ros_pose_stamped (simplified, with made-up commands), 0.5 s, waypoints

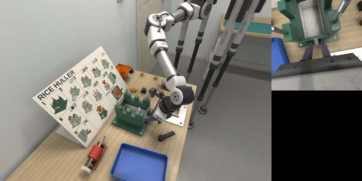R 800 218 54, 23 -45 -87, -89 -46 0, 28. Base. Camera 1088 495 614, -43 -58 -69, -79 62 -2
pose: {position: {x: 0.7997, y: 0.2179, z: 0.0536}, orientation: {x: 0.825, y: -0.503, z: 0.220, w: 0.136}}
gripper: {position: 0.0282}
base: {forward: 0.0000, left: 0.0000, turn_left: 0.000}

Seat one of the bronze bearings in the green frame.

pose: {position: {x: 0.7930, y: 0.2137, z: 0.1697}, orientation: {x: 0.834, y: -0.493, z: 0.213, w: 0.128}}
base: {forward: 0.0001, left: -0.0001, turn_left: 0.000}
